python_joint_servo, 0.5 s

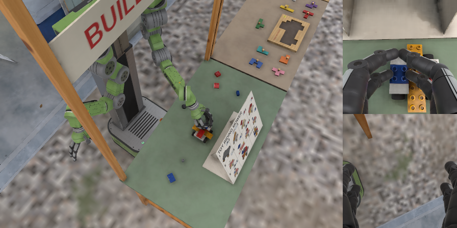R joints 83 -27 40 123 118 163 130, 156 -502 144, 20 -28 -94, -21 -95 24, 126, tips 18 -74 147, 18 74 147, -18 74 147, -18 -74 147. L joints -27 -27 72 57 0 -77 144, 575 31 80, 66 2 -75, 4 -100 0, 0, tips 18 4 146, 18 -9 146, -18 -18 146, -18 17 146. Torso joints 662. Base. Camera 801 -612 1387, -29 39 -87, 80 60 0
right.servo_j([1.455, -0.474, 0.706, 2.147, 2.054, 2.841, 2.276])
right.gripper.move(0.126)
right.move_thumb(0.018, -0.074, 0.147)
right.move_index(0.018, 0.074, 0.147)
right.move_middle(-0.018, 0.074, 0.147)
right.move_ring(-0.018, -0.074, 0.147)
left.servo_j([-0.479, -0.480, 1.256, 0.986, 0.009, -1.339, 2.513])
left.gripper.move(0.000)
left.move_thumb(0.018, 0.004, 0.146)
left.move_index(0.018, -0.009, 0.146)
left.move_middle(-0.018, -0.018, 0.146)
left.move_ring(-0.018, 0.017, 0.146)
torso.move(0.662)
base.move(0.000, 0.000, 0.000)

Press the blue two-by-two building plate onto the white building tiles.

right.servo_j([1.453, -0.477, 0.713, 2.144, 2.049, 2.845, 2.274])
left.servo_j([-0.479, -0.483, 1.257, 0.985, 0.012, -1.345, 2.512])
left.move_thumb(0.018, 0.002, 0.145)
left.move_index(0.018, -0.005, 0.144)
left.move_middle(-0.018, -0.013, 0.146)
left.move_ring(-0.018, 0.012, 0.145)
